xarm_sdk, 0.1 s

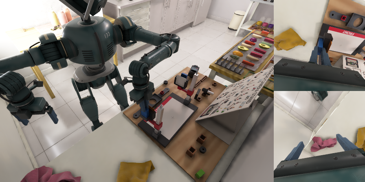R 350 -371 1018, 1 0 -100, 50 87 0, 110. L 506 42 984, 20 5 -98, -23 97 0, 12. Base. Camera 854 -231 1544, -59 39 -71, 55 84 0
right.set_servo_cartesian([350.3, -370.9, 1017.7, -180.0, 0.4, 150.2])
right.set_gripper_position(850)
left.set_servo_cartesian([506.5, 42.2, 983.8, 180.0, 11.9, -166.9])
left.set_gripper_position(96)
base.move(0.0, 0.0, 0.0)

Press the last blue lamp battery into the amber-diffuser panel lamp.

right.set_servo_cartesian([350.3, -370.6, 1017.5, -179.9, 0.4, 150.2])
left.set_servo_cartesian([506.7, 42.8, 981.3, 179.7, 11.9, -167.0])
left.set_gripper_position(50)
base.move(0.0, 0.1, 0.0)
